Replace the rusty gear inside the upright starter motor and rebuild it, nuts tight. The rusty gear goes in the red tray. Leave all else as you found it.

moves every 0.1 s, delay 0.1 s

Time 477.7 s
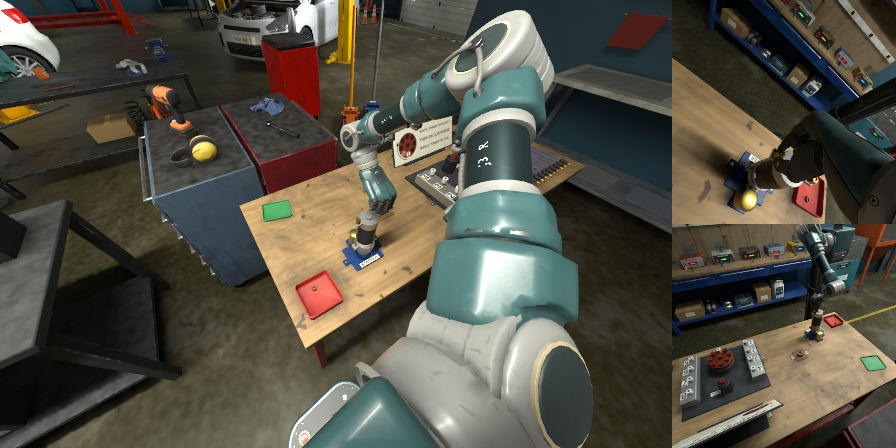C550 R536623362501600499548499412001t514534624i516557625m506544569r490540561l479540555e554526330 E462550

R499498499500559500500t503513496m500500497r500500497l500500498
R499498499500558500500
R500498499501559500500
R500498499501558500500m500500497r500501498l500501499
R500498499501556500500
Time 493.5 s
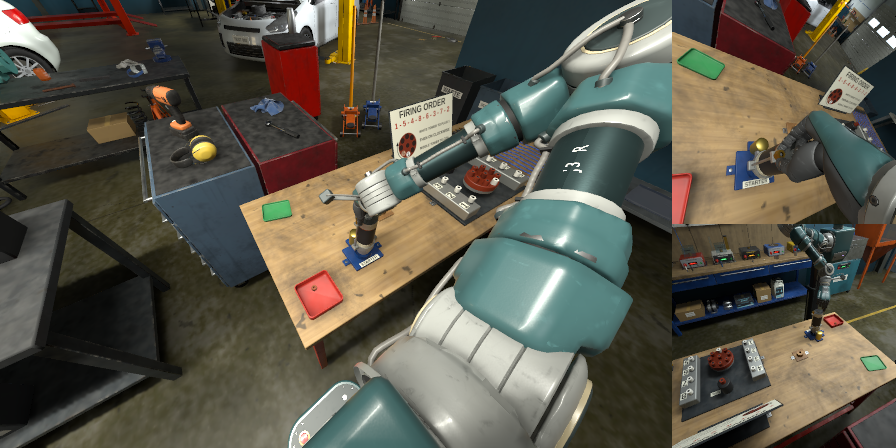C550 R518623352499600500509500600000t510536624i516557626m506544568r490540560l479540554e578519315 E462550

R501499497500535499500
R501499497500531500500t512527488m500500497l500501498
R501499497500530500500m500500497r499501498
R500499497500530500500e474498512
R500499497499530500500
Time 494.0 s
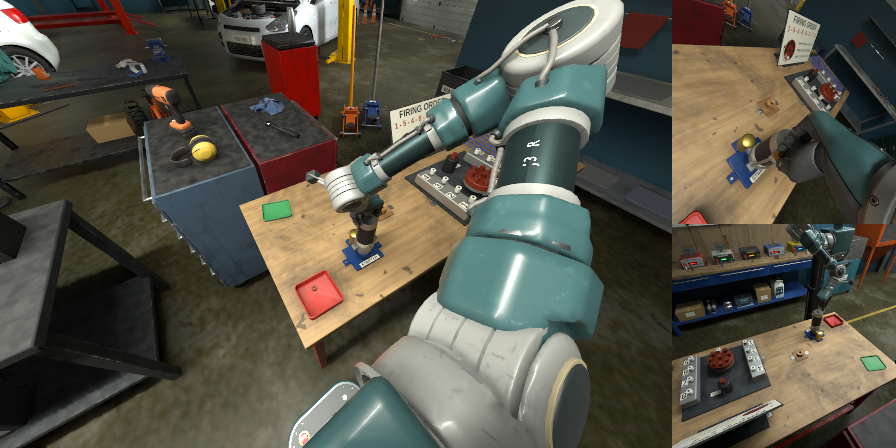C550 R519622352500600501563499578000t511535624i516556626m506544564r490541557l479541552e566521323 E462550

R499499497499530500500t511528488i505472486m500501499r500502499l500501499
R498499498500530501500
R496499502501530501500
R495499504500527501500t509523489i505475487
R495499504500516501500
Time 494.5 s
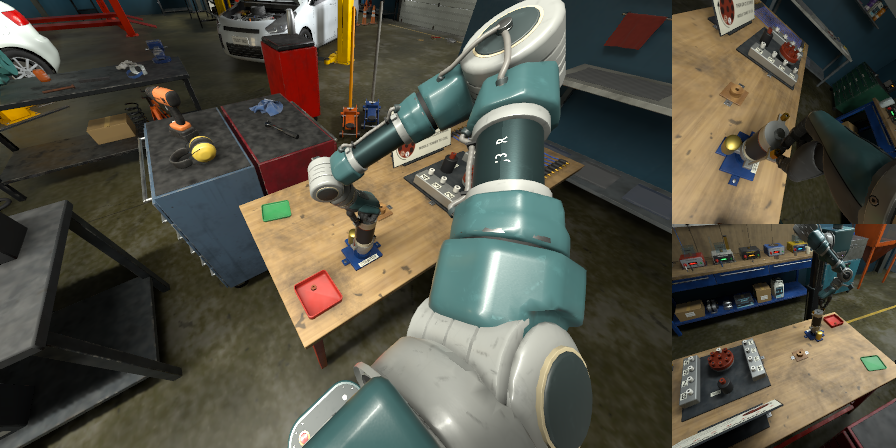C550 R519623352501600500595499532000t511540622i517554625m506545562r490543556l478542551e554522329 E462550

Rt512522490
R496499504501500501500
Rt506519492i505475487
hold
R495498507501498501500t506513494i504480490m500500502r500499501l500500501
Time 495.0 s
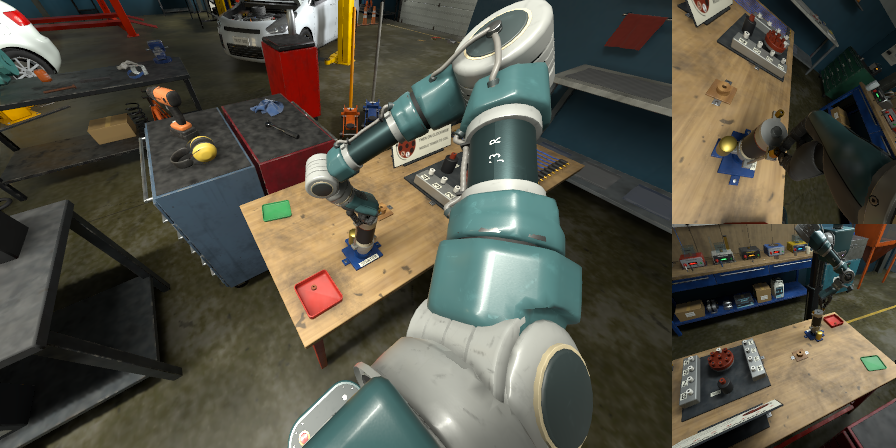C550 R519623352501600500596499527000t511545621i517552625m506545562r490543556l478542551e553523330 E462550

R495498506501496501500t505499500i501496497m500500504r500500503l500499503
R495499506501483501500t505485503i499511500m500500507r500497507l500499505
R495499506501466502500t504482504i498515501m500499509r500498506l501498507
R496498505501453502500t506482504i499514501
R500499501501449500500t504490501i499509500m500499504r500500502l501499503
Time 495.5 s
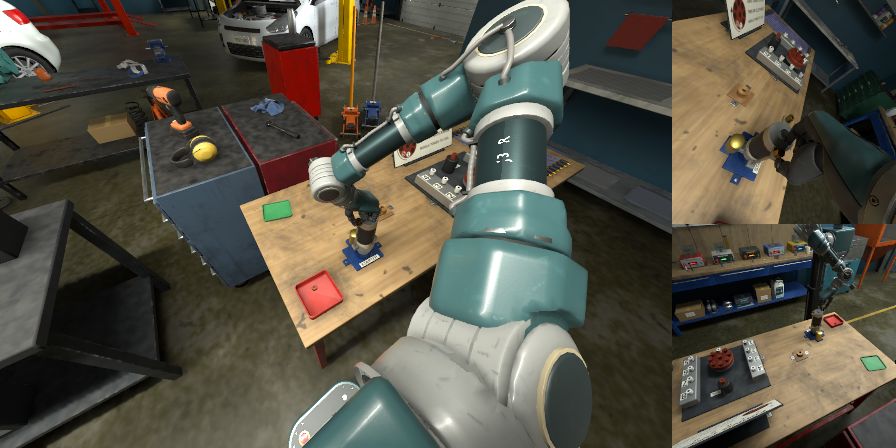C550 R519623353500600500579500561011t515528624i515565625m507544572r490540563l478540558e560521326 E462550

R501499497501449500500t501497500i500506500r500500502
R500499497501450500500t499501500i499503500m500500501r500500502l500500501e544504478
R499499497500464500500i500499500r500500502
R499500498500482500500i500497500r500500502
hold
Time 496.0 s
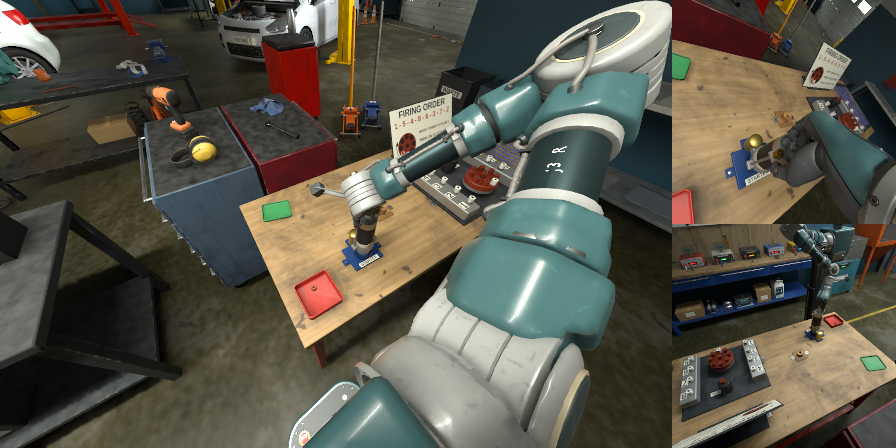C550 R517623352500600500524500597016t515526625i515570625m507544574r490540565l478539559e574522319 E462550

Ri500498500
hold
Rt500505499i500497500
Rt500506499i500496500
Rt500505500i500496500
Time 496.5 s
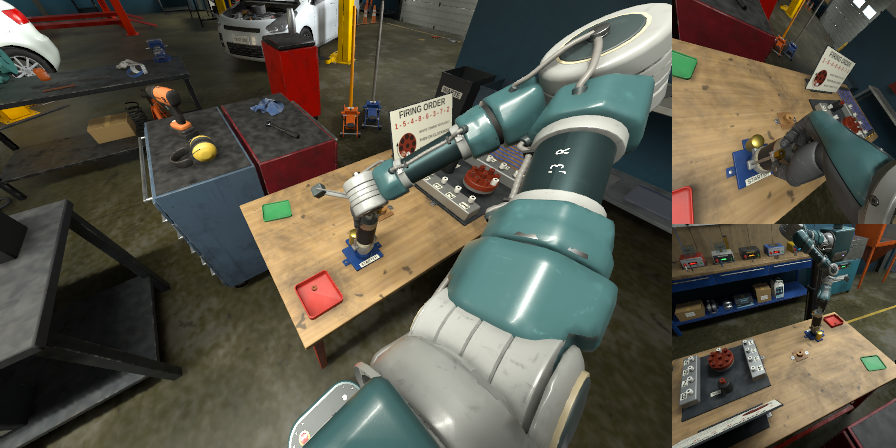C550 R518623352499600500522500597012t515528624i515566625m507544574r490540566l478539559e576522318 E462550

Rt500503500i500496500
Rt500503500i500496500
Rt500504500i500496500
Ri501495500
Rt500501500i501495500
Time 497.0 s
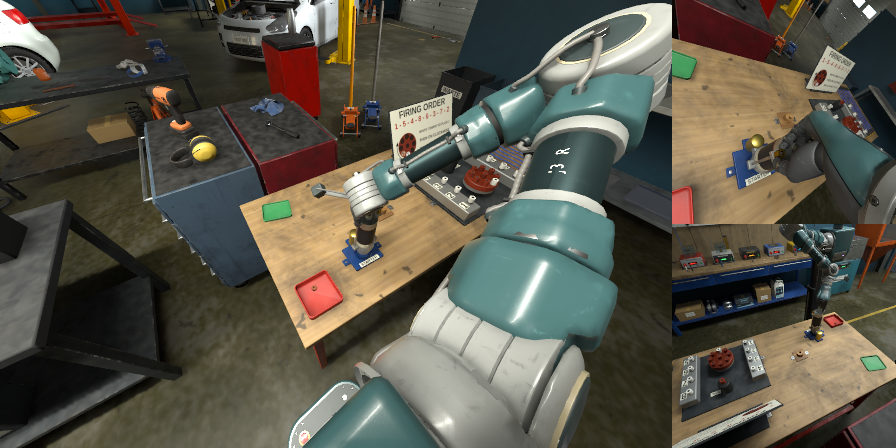C550 R518623352499600500523500597003t515534624i515560625m507544574r490540566l478539559e576522319 E462550

Rt500502499i500498499
Rt501513496i502488496m500500498r500500498l501500499
Rt503523491i504479491m500500497r500500497l501500497
Rt503528488i505474488
R499499498501503500500m500500497r500500497
R498499499500513500500i501474487m500500497r500500497l500500498
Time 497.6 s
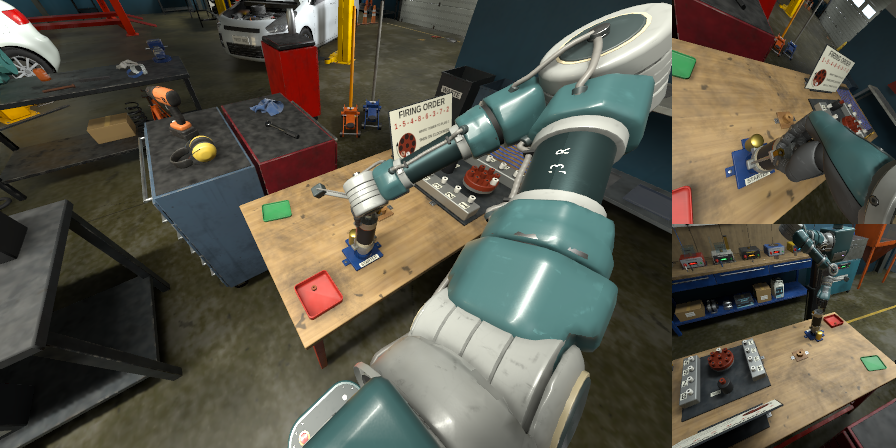C550 R518623352499600500523500597000t516536624i518558625m507544571r490540563l479539557e576522319 E462550

R499499499500523500500m500500497l500500498
R500499499500528500500t505527489m500500497r500500497l500501498
R500499499500529500500i504475488m500500497l501501498
R500499499500529500500t508527488m500500497r500501497l500501498
R500499499500529500500
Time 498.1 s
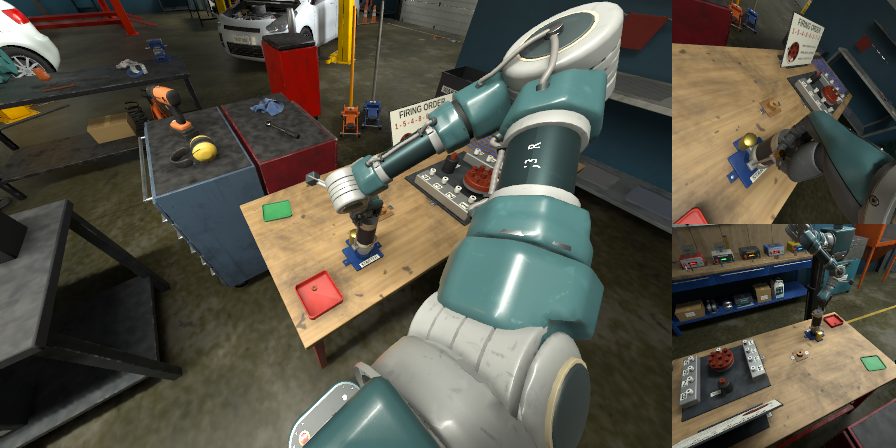C550 R518623353499600501560500580000t510536624i517557625m507544566r490540559l479540554e567523324 E462550

R501499498500529500500t513527488m500500497r500501498l500500498
R501499497500525500500
R500498497500515500500
Rt514527488i505477489m500501499r499501499l500501499
R500499498500501500500
